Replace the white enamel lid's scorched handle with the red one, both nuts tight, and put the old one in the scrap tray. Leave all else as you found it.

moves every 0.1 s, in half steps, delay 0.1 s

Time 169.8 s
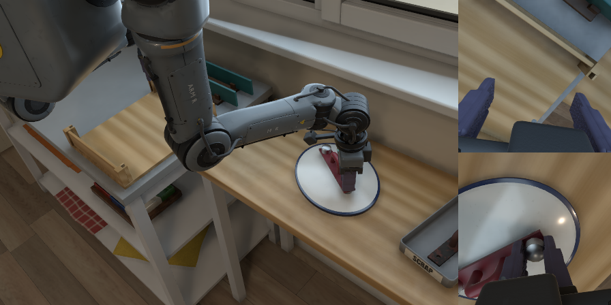C542 R542708435500600500469500405024e466628403 L430671515500600500593500463094e370627448

R501500502500616500500
R499500502500616500500e499484558
R499500502500614500500e499492525
R499500502500606500510e500498506
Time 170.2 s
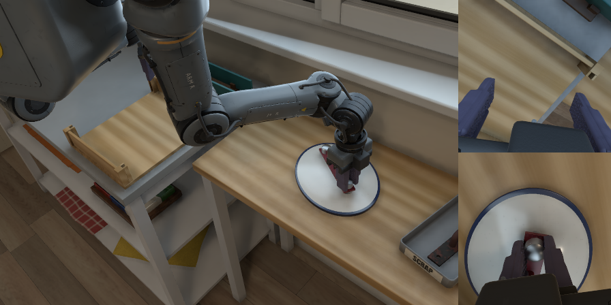C542 R542708435500600500407500464024e467626414 L430671515500600500593500463094e370627448

R501500502500566500508
R501500502500522500500
hold
hold
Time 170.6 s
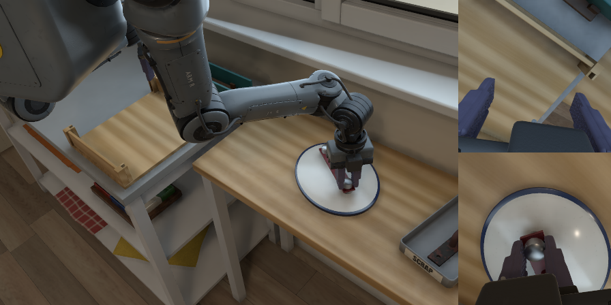C542 R542708435500600500400500493034e467625415 L430671515500600500593500463094e370627448

hold
R502500499500492500500
R502500499500452500500
R499500498500408500500
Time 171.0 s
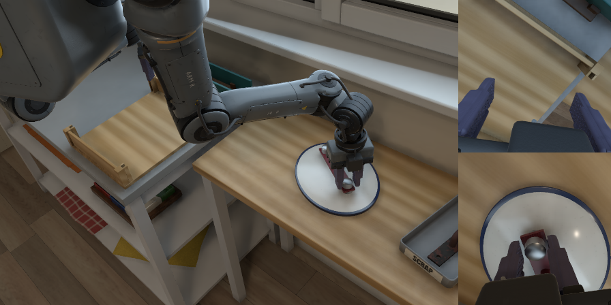C542 R542708436500600500403500476032e467626412 L430671515500600500593500463094e370627448

R499500498500388500500e495516429
R500500500502384499500
R500500500502384499500
R500500500500386500500
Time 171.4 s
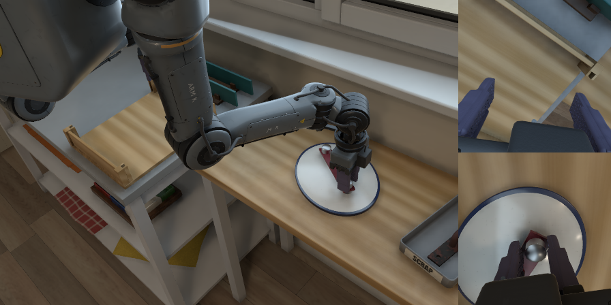C542 R542708435500600500456500410032e466629398 L430671515500600500593500463094e370627448

R500500500501386502500
R500498500501386502500
R500498500502388499500
R500500500502388499500
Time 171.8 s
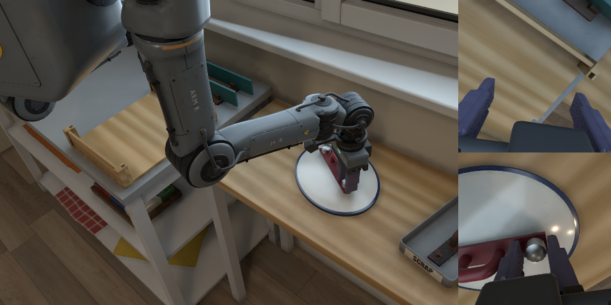C542 R542708435500600500542500409032e468630389 L430671515500600500593500463094e370627448

R500502500500386500500
R501500502500386500500
R501500502501388502500
R500500500501386502500
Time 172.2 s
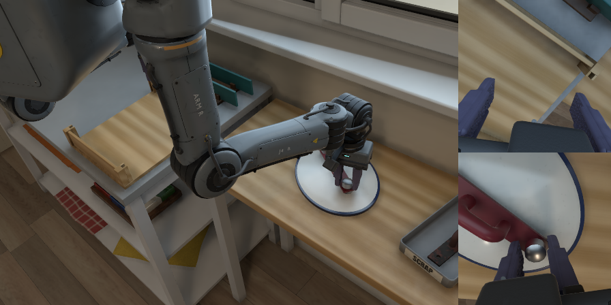C542 R542708435500600499597500475032e472630384 L430671515500600500593500463094e370627448

R500500500502386501500
R500500500502388501500
R500500500500388500500
R500500500500386500500
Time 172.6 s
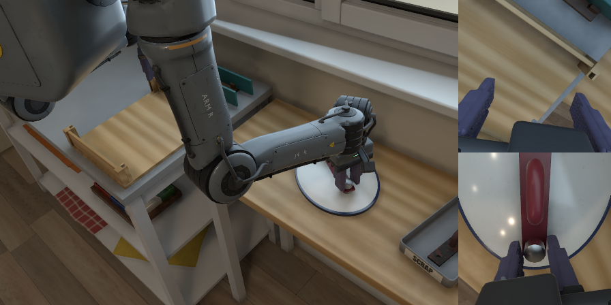C542 R542708435500600500580500560032e479629379 L430671515500600500593500463094e370627448

R500500500500386500500e547492481
R500500500500386500500
R500500500501386502500
R502500499501396502468
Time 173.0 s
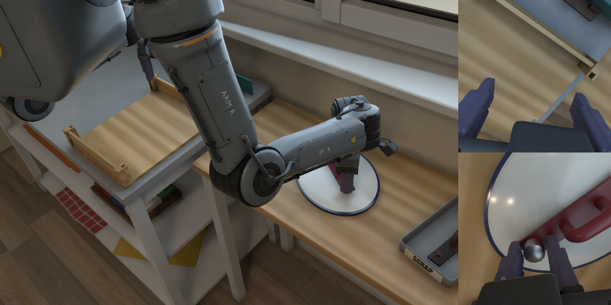C542 R542708435500600500504500600032e492626374 L430671515500600500593500463094e370627448

R502500499501438502500
R498500499501480502500
hold
hold
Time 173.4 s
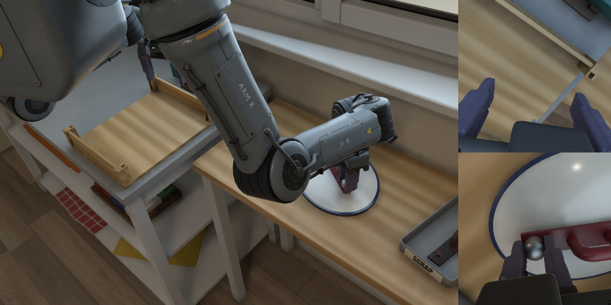C542 R542708435500600500475500597024e498624372 L430671515500600500593500463094e370627448

hold
R501500502500550500500e462514514
R501500502500598500500
R497500503500614500500
R501500502500616500500
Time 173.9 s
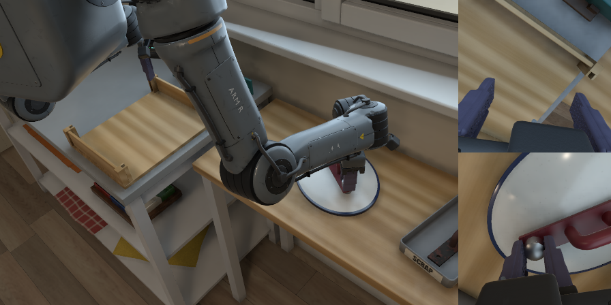C542 R542708435500600500523500597024e487627376 L430671515500600500593500463094e370627448

R501500502500616500500
R501500502500616500500
R501500502500616500500
R501500502500616500500
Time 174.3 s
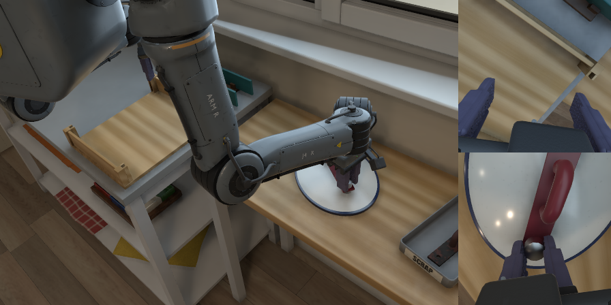C542 R542708435500600500590500544024e476629381 L430671515500600500593500463094e370627448

R501500502500618500500
R501500502500618500500
R501500502500616500500
R501500502500616500500
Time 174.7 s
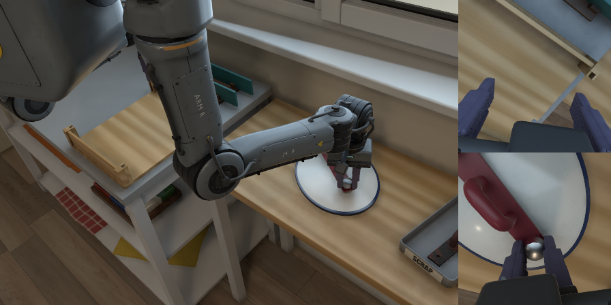C542 R542708435500600500590500457024e470630385 L430671515500600500593500463094e370627448

R502500501500616500500
R502500501500616500500
R502500501500616500500
R500500500500616500500
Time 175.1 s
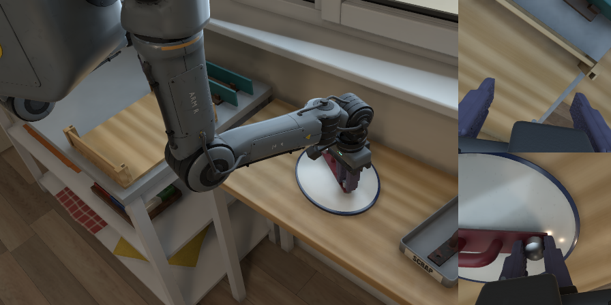C542 R542708435500600500524500403024e467630391 L430671515500600500593500463094e370627448

R500500500500616500500e495496549
R500500500500616500500
R501500502500616500500
R501500502500616500500
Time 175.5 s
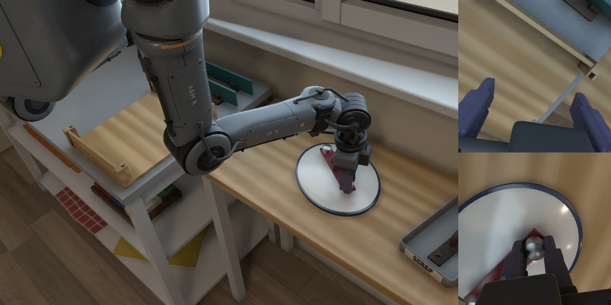C542 R542708435500600500440500420024e466628402 L430671515500600500593500463094e370627448

R500500500500614500500
R500500500500606500510e501486556
R500500500500566500508
R500500500500522500500
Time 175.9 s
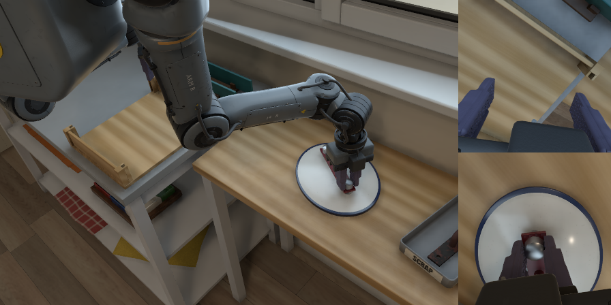C542 R542708435500600500401500488024e467626413 L430671515500600500593500463094e370627448

R498500501500504500500
hold
hold
R502500499500492500500
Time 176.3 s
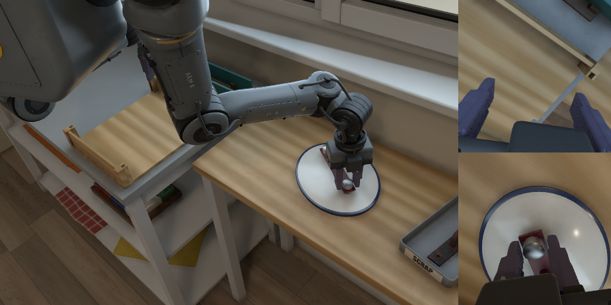C542 R542708435500600500400500493032e466626414 L430671515500600500593500463094e370627448

R502500499500450500500
R502500499500406500500
R499500498500390500500
R500500500500386500500
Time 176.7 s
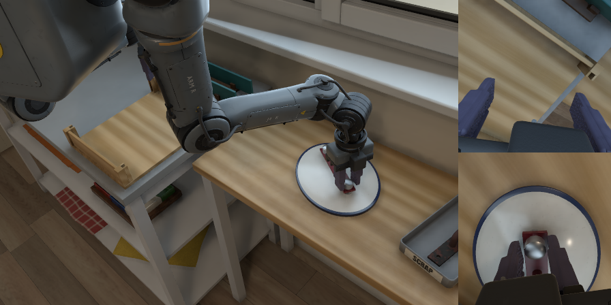C542 R542708435500600499415500447032e467628404 L430671515500600500593500463094e370627448

R500500500502384499500
R500500500502386501500
R500500500500388500500
R502500499500388500500
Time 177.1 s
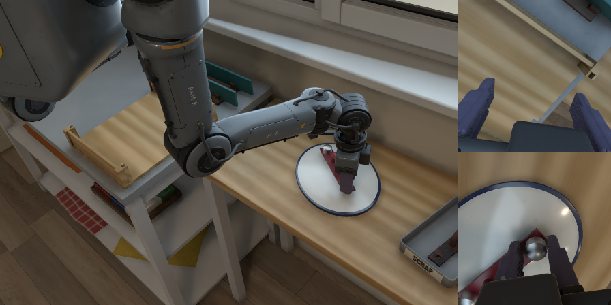C542 R542708435500600500488500401032e467630393 L430671515500600500593500463094e370627448

R500500500501386502500
R500500500502386501500
R500500500502386499500
R500500500502386499500
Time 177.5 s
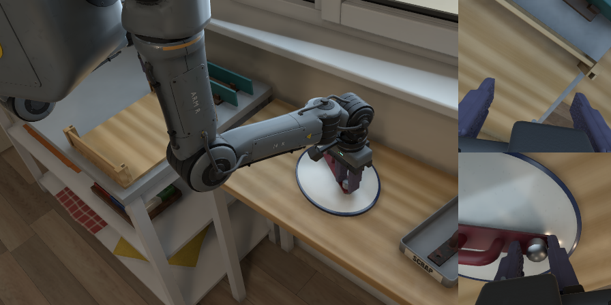C542 R542709435500600500569500428032e469630386 L430671515500600500593500463094e370627448

R500500500500388500500
R501500502500388500500
R501500502501386502500
R500500500501386502500
